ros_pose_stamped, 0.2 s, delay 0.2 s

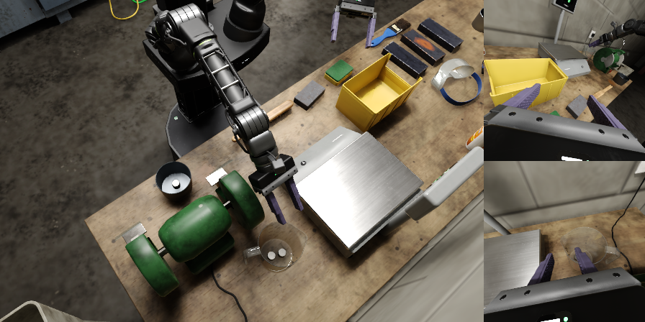R 802 -290 182, 68 -4 -73, 2 -100 7, 50. L 474 279 176, 62 -66 -43, -69 -72 12, 110. Camera 958 -570 1044, -36 28 -89, 61 79 0
right_pose: {position: {x: 0.8024, y: -0.2898, z: 0.1824}, orientation: {x: 0.930, y: 0.020, z: 0.367, w: 0.027}}
right_gripper: {position: 0.0497}
left_pose: {position: {x: 0.4739, y: 0.2793, z: 0.1765}, orientation: {x: 0.795, y: -0.285, z: 0.477, w: 0.245}}
left_gripper: {position: 0.1100}

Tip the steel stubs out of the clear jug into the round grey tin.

right_pose: {position: {x: 0.8330, y: -0.2969, z: 0.1469}, orientation: {x: 0.930, y: 0.020, z: 0.367, w: 0.027}}
left_pose: {position: {x: 0.4739, y: 0.2794, z: 0.1764}, orientation: {x: 0.795, y: -0.285, z: 0.477, w: 0.245}}
